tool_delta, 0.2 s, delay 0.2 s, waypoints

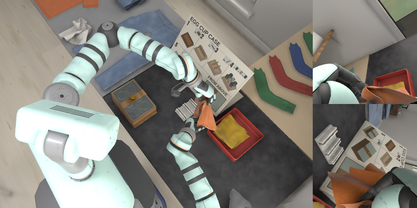R 187 1055 403, 77 62 16, -20 0 98, 0, tips 11 34 105, 16 42 105, 3 42 106. L 174 905 447, 3 100 -1, -96 4 29, 0, tips 13 -37 102, 19 -49 105, 4 -50 105. Base. Camera 1228, 0 90 43, 100 0 0

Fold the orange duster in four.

R497496501500500500501t504523491i500486494m501492496 L500499501500500501499t501489496i499508497m500503498 B500500500
